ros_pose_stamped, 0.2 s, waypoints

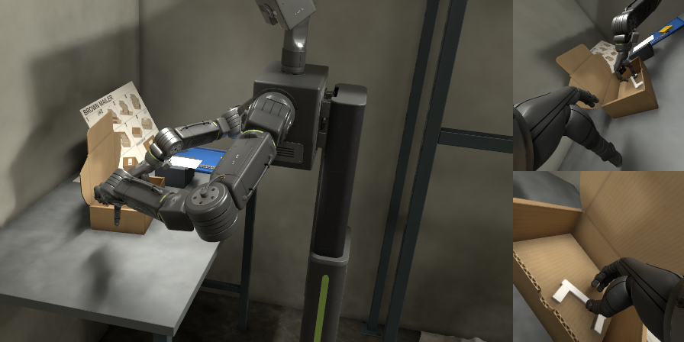R 513 -41 907, 1 0 -100, 93 37 0, 21, tips 13 22 105, 20 55 105, 5 56 106, -8 34 53, -18 33 48. L 465 237 1002, 21 -28 -94, -57 75 -35, 81, tips 12 11 103, 20 -89 104, 6 -89 105, -9 -34 56, -18 -33 51. Base. Camera -125 1455 1699, 16 -91 -39, -98 -20 7
right_pose: {position: {x: 0.5135, y: -0.0408, z: 0.9071}, orientation: {x: 0.562, y: 0.827, z: 0.000, w: 0.004}}
right_gripper: {position: 0.0210}
right_thumb: {thumb_x: 0.0125, thumb_y: 0.0217, thumb_z: 0.1045}
right_index: {index_x: 0.0203, index_y: 0.0551, index_z: 0.1054}
right_middle: {middle_x: 0.0052, middle_y: 0.0555, middle_z: 0.1056}
right_ring: {ring_x: -0.0081, ring_y: 0.0340, ring_z: 0.0526}
right_little: {little_x: -0.0181, little_y: 0.0332, little_z: 0.0484}
left_pose: {position: {x: 0.4650, y: 0.2365, z: 1.0023}, orientation: {x: -0.314, y: 0.933, z: -0.168, w: 0.054}}
left_gripper: {position: 0.0806}
left_thumb: {thumb_x: 0.0124, thumb_y: 0.0108, thumb_z: 0.1031}
left_index: {index_x: 0.0196, index_y: -0.0893, index_z: 0.1040}
left_middle: {middle_x: 0.0056, middle_y: -0.0894, middle_z: 0.1054}
left_ring: {ring_x: -0.0086, ring_y: -0.0338, ring_z: 0.0558}
left_little: {little_x: -0.0183, little_y: -0.0326, little_z: 0.0507}
base: {forward: 0.0000, left: 0.0000, turn_left: 0.000}

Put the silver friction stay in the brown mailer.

right_pose: {position: {x: 0.5102, y: -0.0535, z: 0.9633}, orientation: {x: 0.546, y: 0.838, z: -0.001, w: 0.003}}
right_gripper: {position: 0.0263}
right_thumb: {thumb_x: 0.0125, thumb_y: 0.0191, thumb_z: 0.1045}
right_index: {index_x: 0.0203, index_y: 0.0596, index_z: 0.1054}
right_middle: {middle_x: 0.0052, middle_y: 0.0595, middle_z: 0.1056}
right_ring: {ring_x: -0.0082, ring_y: 0.0341, ring_z: 0.0538}
right_little: {little_x: -0.0180, little_y: 0.0333, little_z: 0.0488}
left_pose: {position: {x: 0.4648, y: 0.2364, z: 1.0024}, orientation: {x: -0.314, y: 0.933, z: -0.167, w: 0.054}}
left_thumb: {thumb_x: 0.0125, thumb_y: 0.0102, thumb_z: 0.1038}
left_index: {index_x: 0.0195, index_y: -0.0895, index_z: 0.1040}
left_middle: {middle_x: 0.0056, middle_y: -0.0896, middle_z: 0.1054}
left_ring: {ring_x: -0.0088, ring_y: -0.0340, ring_z: 0.0563}
left_little: {little_x: -0.0180, little_y: -0.0325, little_z: 0.0510}
base: {forward: 0.0000, left: 0.0001, turn_left: 0.000}
